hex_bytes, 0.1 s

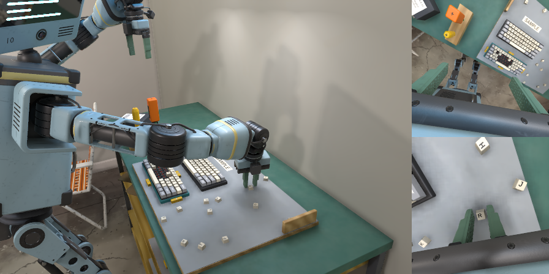R 123 621 914, -3 99 16, 98 0 22, 24. L -263 200 1197, 0 100 0, 66 0 -75, 110. Base. Camera 1516, -2 43 90, 100 5 0

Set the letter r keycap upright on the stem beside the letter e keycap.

800800800800800800E9D800800800800800800000800800800
